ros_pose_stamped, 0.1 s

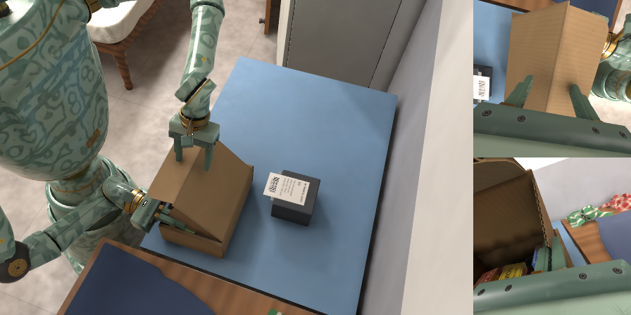R 466 -119 105, 100 -7 -2, -7 -100 -7, 3. L 450 3 213, -1 -24 -97, -100 0 1, 66. Base. Camera 751 -496 1063, -20 53 -83, 94 35 0
right_pose: {position: {x: 0.4656, y: -0.1194, z: 0.1055}, orientation: {x: 0.711, y: -0.050, z: 0.701, w: 0.001}}
right_gripper: {position: 0.0027}
left_pose: {position: {x: 0.4504, y: 0.0030, z: 0.2131}, orientation: {x: 0.701, y: -0.703, z: 0.082, w: 0.090}}
left_gripper: {position: 0.0661}
base: {forward: 0.0000, left: 0.0000, turn_left: 0.000}

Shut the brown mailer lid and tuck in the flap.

right_pose: {position: {x: 0.4658, y: -0.1194, z: 0.1066}, orientation: {x: 0.710, y: -0.050, z: 0.702, w: 0.004}}
right_gripper: {position: 0.0046}
left_pose: {position: {x: 0.4530, y: 0.0026, z: 0.2057}, orientation: {x: 0.701, y: -0.703, z: 0.085, w: 0.086}}
left_gripper: {position: 0.0658}
base: {forward: 0.0002, left: 0.0001, turn_left: 0.000}
